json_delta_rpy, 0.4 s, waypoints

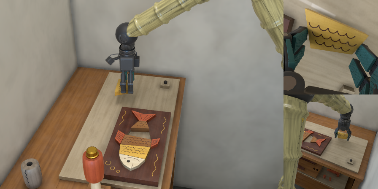R 645 -642 94, 0 -1 -100, -46 -89 1, 84. Base. Camera 1125 466 906, -36 -73 -58, -90 44 0

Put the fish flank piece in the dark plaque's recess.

{"arm": {"position": {"x": 24.6, "y": 102.0, "z": 0.8}, "rotation": {"roll": 0.6, "pitch": 0.2, "yaw": 35.8}, "grip": 0.67}, "base": {"forward": 0.0, "left": 0.0, "turn_left": 0.1}}
